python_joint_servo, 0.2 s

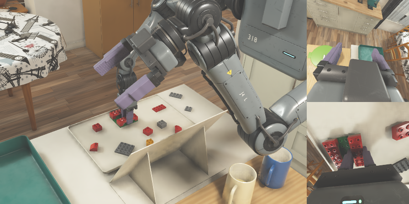R joints -4 70 -38 85 -46 -16 85, 263 -531 28, 0 0 -100, 1 100 0, 30. L joints 51 -10 -16 101 5 -98 14, 659 52 638, 79 -20 -58, -12 -98 18, 94. Torso joints 680. Base. Camera 939 553 984, -50 -66 -56, -81 59 3
right.servo_j([-0.078, 1.223, -0.661, 1.483, -0.803, -0.283, 1.483])
right.gripper.move(0.030)
left.servo_j([0.884, -0.178, -0.275, 1.764, 0.082, -1.708, 0.252])
left.gripper.move(0.094)
torso.move(0.680)
base.move(0.000, 0.000, 0.000)

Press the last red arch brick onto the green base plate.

right.servo_j([-0.083, 1.232, -0.657, 1.495, -0.805, -0.285, 1.494])
right.gripper.move(0.000)
left.servo_j([0.887, -0.179, -0.274, 1.763, 0.082, -1.710, 0.252])
